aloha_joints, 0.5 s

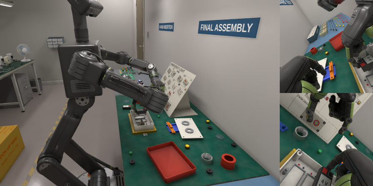R joints 63 16 -100 129 24 -106 107, 314 6 86, 0 0 -100, 100 4 0, 37, tips 14 11 124, 15 81 125, 7 45 63, -10 43 56, -22 42 51. L joints 65 50 -82 101 119 -44 -53, 424 79 126, -8 -31 -95, -14 94 -30, 50, tips 15 -2 124, 16 -91 125, 6 -44 74, -10 -40 66, -22 -39 60. Torso joints 458. Base. Camera 138 -908 564, 17 91 -37, 98 -19 -1
[1.139, 0.878, -1.438, 1.759, 2.072, -0.760, -0.927, 0.53, 0.015, -0.002, 0.124, 0.016, -0.091, 0.125, 0.006, -0.044, 0.074, -0.010, -0.040, 0.066, -0.022, -0.039, 0.060, 1.107, 0.275, -1.747, 2.258, 0.424, -1.857, 1.861, 0.38, 0.014, 0.011, 0.124, 0.015, 0.081, 0.125, 0.007, 0.045, 0.063, -0.010, 0.043, 0.056, -0.022, 0.042, 0.051, 0.458, 0.000, 0.000, 0.000]

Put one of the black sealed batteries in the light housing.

[1.138, 0.878, -1.438, 1.759, 2.072, -0.760, -0.928, 0.53, 0.015, -0.002, 0.124, 0.016, -0.091, 0.125, 0.006, -0.044, 0.074, -0.010, -0.040, 0.066, -0.021, -0.039, 0.060, 1.086, 0.244, -1.741, 2.233, 0.420, -1.895, 1.893, 0.22, 0.016, 0.034, 0.121, 0.017, 0.059, 0.121, 0.007, 0.044, 0.063, -0.010, 0.044, 0.055, -0.022, 0.042, 0.051, 0.458, 0.000, 0.000, 0.000]
